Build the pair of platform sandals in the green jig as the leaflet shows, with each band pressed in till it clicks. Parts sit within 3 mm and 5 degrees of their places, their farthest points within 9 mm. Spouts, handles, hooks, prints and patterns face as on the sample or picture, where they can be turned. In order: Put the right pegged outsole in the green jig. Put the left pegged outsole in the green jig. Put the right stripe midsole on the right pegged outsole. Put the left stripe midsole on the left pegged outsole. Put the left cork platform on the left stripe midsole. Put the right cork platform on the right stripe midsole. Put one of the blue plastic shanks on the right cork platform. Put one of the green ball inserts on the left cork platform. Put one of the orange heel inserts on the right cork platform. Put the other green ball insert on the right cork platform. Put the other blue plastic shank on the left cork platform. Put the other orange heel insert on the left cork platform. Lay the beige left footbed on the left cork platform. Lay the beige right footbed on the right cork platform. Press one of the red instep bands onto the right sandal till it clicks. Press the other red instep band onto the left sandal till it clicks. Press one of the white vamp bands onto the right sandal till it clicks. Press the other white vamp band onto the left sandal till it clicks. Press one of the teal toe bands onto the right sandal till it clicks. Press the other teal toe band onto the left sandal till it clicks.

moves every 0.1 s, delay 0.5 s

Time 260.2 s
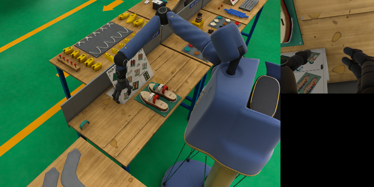C547 R471839552500600498426499433086t500445677i515554678m485553678e547712624

R455498468501500501500e467506455
R455499469e469506454
R454499468
R455500468
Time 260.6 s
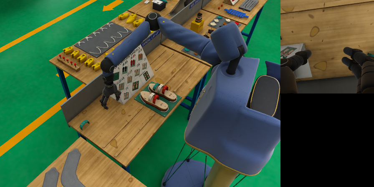C547 R451839539500600499426499433086t500445677i515554678m485553678e529713607

R455499469
R458501471501499501500
R462505473e478510444
R471511479
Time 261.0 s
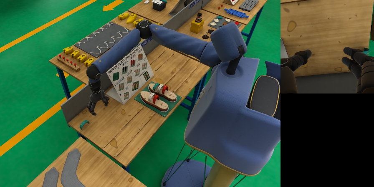C547 R431839525501600499426500432086t500445677i515554678m485553678e515714588

R481515487
R491517495
R498514499
R501507500
